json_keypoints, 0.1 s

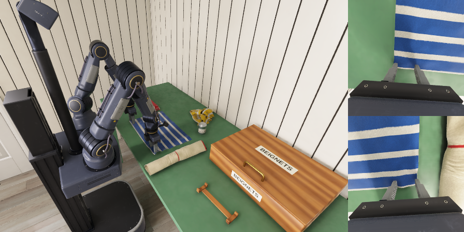R 355 -154 24, 0 1 -100, 0 -100 -1, 49. L 353 186 24, 0 0 -100, 0 -100 0, 46. Base. Camera 22 -934 794, 44 71 -55, 85 -53 -1
{"right": {"points": [354.8, -154.5, 143.6, 354.7, -119.6, 23.8, 354.8, -188.1, 23.5]}, "left": {"points": [352.5, 185.9, 143.9, 352.6, 153.1, 23.9, 352.5, 219.1, 24.0]}, "base": [0.0, 0.0, 0.000]}

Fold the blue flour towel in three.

{"right": {"points": [353.4, -155.1, 135.1, 353.4, -120.1, 15.4, 353.5, -188.6, 14.9]}, "left": {"points": [351.0, 186.7, 134.9, 351.1, 153.8, 14.9, 350.9, 219.8, 14.9]}, "base": [0.1, 0.2, 0.000]}
